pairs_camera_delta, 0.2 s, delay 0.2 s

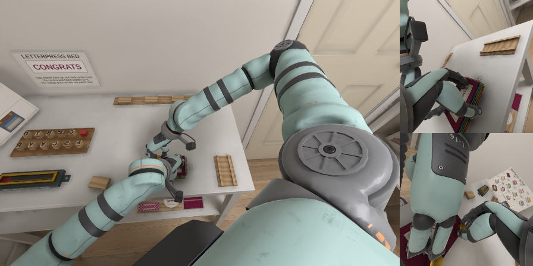R -141 83 621, -5 61 79, -96 18 -20, 11, tips 12 28 104, 18 53 106, 3 51 105. L -80 136 591, -5 60 80, -35 74 -57, 52, tips 13 -7 104, 18 -71 105, 3 -72 105. Base. Head -40 49. Camera 1414, 5 -61 -79

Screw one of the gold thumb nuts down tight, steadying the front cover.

R: position x=-1 y=+0 z=+1 rotation rx=+1.5 ry=-17.4 rz=-22.5 grip=+7 thumb thumb_x=+1 thumb_y=-2 thumb_z=+0 index index_x=+0 index_y=+5 index_z=+0 middle middle_x=+0 middle_y=+4 middle_z=+0 | L: position x=-1 y=+5 z=+5 rotation rx=-1.2 ry=-0.3 rz=+0.1 grip=+1 thumb thumb_x=+0 thumb_y=+0 thumb_z=+0 index index_x=+0 index_y=-1 index_z=+1 middle middle_x=+0 middle_y=-2 middle_z=+3 | head pan=+0.1 tilt=+0.0
